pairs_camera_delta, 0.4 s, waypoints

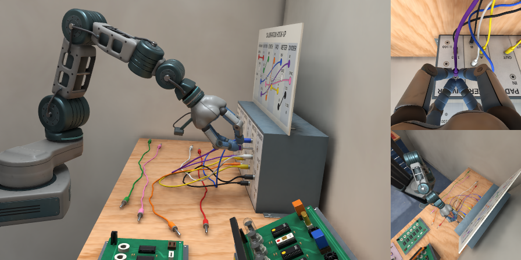R 116 32 1034, 70 69 18, 49 -65 58, 11, tips 0 -19 156, 18 0 156, 0 11 153, -11 0 153. Base. Camera 447, 6 -97 -23

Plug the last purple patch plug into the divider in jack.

position x=+17 y=+2 z=+1 rotation rx=+0.0 ry=-1.2 rz=-0.1 grip=-11 thumb thumb_x=+0 thumb_y=+7 thumb_z=-3 index index_x=-11 index_y=+0 index_z=-5 middle middle_x=+0 middle_y=-3 middle_z=-2 ring ring_x=+2 ring_y=+0 ring_z=-1
